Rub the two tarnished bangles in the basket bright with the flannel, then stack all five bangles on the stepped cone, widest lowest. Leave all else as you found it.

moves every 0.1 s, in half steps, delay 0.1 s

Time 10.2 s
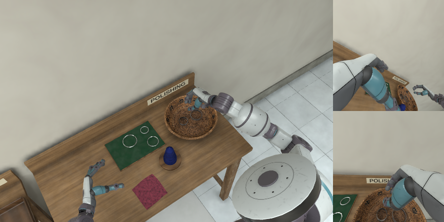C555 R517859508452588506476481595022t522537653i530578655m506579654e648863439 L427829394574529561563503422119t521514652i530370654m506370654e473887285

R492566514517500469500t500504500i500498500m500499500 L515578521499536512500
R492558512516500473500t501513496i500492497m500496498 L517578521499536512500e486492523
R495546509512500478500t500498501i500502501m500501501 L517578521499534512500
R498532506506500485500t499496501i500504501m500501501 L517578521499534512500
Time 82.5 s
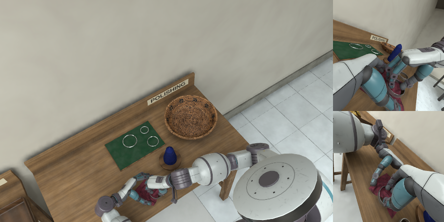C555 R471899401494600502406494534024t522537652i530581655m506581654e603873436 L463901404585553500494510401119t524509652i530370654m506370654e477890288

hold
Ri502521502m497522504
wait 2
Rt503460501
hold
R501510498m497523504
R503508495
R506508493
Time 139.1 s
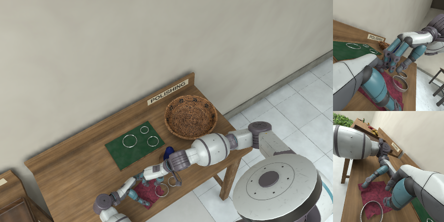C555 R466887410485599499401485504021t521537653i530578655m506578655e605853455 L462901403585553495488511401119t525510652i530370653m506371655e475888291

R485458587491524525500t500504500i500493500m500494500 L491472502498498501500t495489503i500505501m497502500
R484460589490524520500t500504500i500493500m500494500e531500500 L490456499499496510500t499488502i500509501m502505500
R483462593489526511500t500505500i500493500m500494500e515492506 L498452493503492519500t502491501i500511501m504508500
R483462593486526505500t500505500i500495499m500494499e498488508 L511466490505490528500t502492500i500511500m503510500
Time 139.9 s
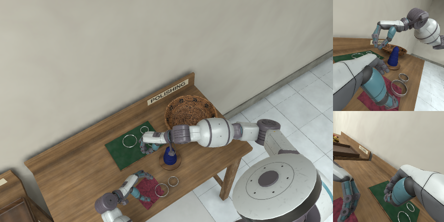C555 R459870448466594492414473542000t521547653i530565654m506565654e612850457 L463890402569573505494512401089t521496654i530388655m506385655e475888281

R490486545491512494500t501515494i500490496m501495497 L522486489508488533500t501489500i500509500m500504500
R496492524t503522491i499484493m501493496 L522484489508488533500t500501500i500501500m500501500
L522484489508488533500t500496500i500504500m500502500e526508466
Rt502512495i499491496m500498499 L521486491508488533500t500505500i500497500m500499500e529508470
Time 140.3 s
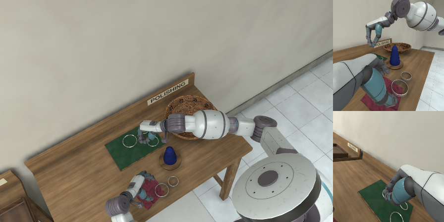C555 R456866458469594488417480552000t521552652i530564654m506561653e608847459 L466887400545588516501517401079t522490654i530393655m506390655e480889270

Rt501504498i500496498m500500501 L521486491506488533500i500498500m500501500
Rt500499500i501499500m499502501 L521486493506490531500m500499500
Ri501499500 L519490493505490526500m501500500
Rm500501500 L514492493505492520500m501500500
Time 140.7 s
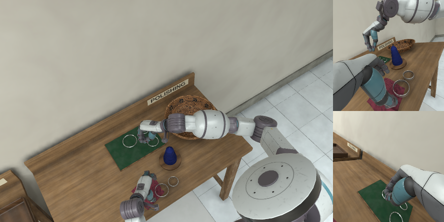C555 R456866458469594489417479552000t520550652i530565655m506562654e608847459 L470884399521595523504522403083t521493654i530391655m506390655e485890265

L509494496503496513500m500501500
Lm499500500
hold
L498502499500500500500
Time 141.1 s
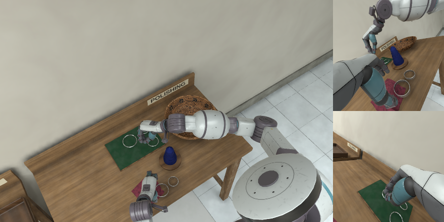C555 R456866458469594489417479552000t520550652i531565655m506563654e608847459 L471883398513596525505524403083t522494654i530391655m506390655e487890263

hold
Rt501502499i499498499
hold
R502500501
R502500499t501502500
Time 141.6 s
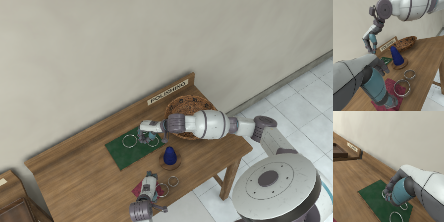C555 R456866458469594489417479552000t520550652i530564655m506563654e608847459 L471883398513596525505524403083t522494654i530391655m505390655e487890263

hold
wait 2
R500502500
Rt501495501i500508502m500497497
Rt500475504i501529505m501488482
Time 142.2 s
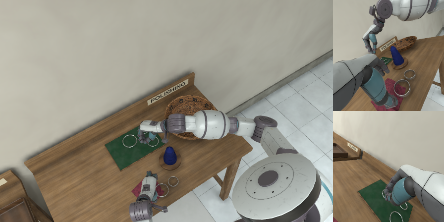C555 R457866458469594489417479552000t520550653i530565655m506563654e608847459 L471883398513596525505524403083t522494654i530391655m505390655e487890263

Rt498460504i495551502m502485459
Rt501449500i495551498m502493448
Rt502462497i493532495m501503460
Rt502473495i495519495
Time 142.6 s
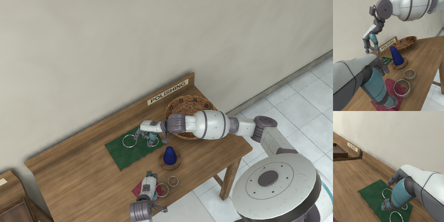C555 R457866458469594489417479552045t520514657i527611658m508548614e608847459 L471883398513596525505524403083t522494654i530391655m505390655e487890263

Rt500486497m500503494
Ri498506498m500501498
R499500502t500503500i499494501
R491508516494502500500t500509502i499489502
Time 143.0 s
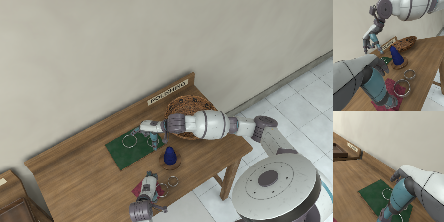C555 R457866458469594489417479552085t521486652i522629653m508554594e608847459 L471883398513596525505524403083t522494654i530391655m505390655e487890263

R482520535487502501500t500512501i500488501
R470536558481500501500t500512501i500491500
R459544574475500501500t500508500i500491500
R455552581472502503500i500495500
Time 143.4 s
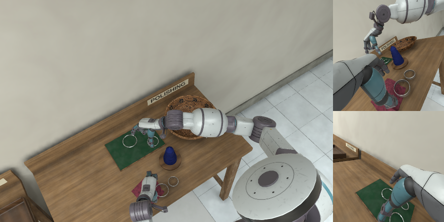C555 R453870464469593481417484554067t521498654i522616654m508554593e605847459 L471883398513596525505524403083t522494654i530391655m505390655e487890263

R455558581472502503500t500501498i500495500e449496497 L500500500
R458562578474502503500
R462558573477502502500t500504500
R470550558481502501500t500501500i500499500
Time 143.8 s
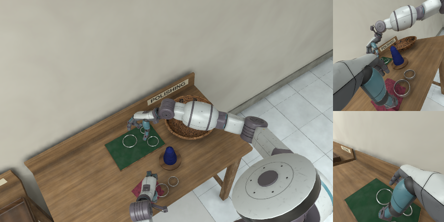C555 R444882480468587462418494557058t522503653i522609654m508554593e594846458 L471883398513596525505524403083t522494654i530391655m505390655e487890263

R478536542487502503500t500503500i500495500m500500498
R488522522493502502500t499500500i500499500m500500499
Rt500499500
Rt500502500i500502500m500500501
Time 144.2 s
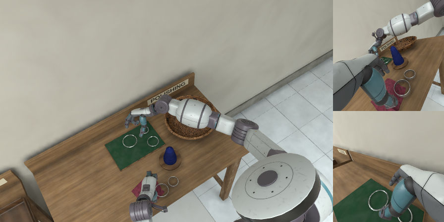C555 R439890489467582452418500557054t521506653i522606654m508554592e584847455 L471883398513596525505524403083t522494654i530391655m505390655e487890263

hold
Ri500501500
hold
hold
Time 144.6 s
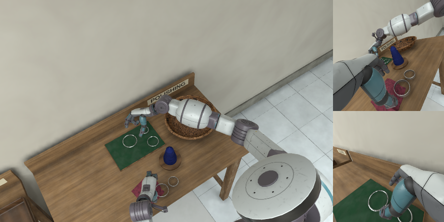C555 R439889489467582453418500558054t521507653i522608654m508554593e584847455 L471883398513596525505524403083t522494654i530391655m505390655e487890263

R493510488 L509512506493500504500
R484522475 L519524513485498508500
R476532465 L530536520480498511500
R476534465 L535544524476498512500
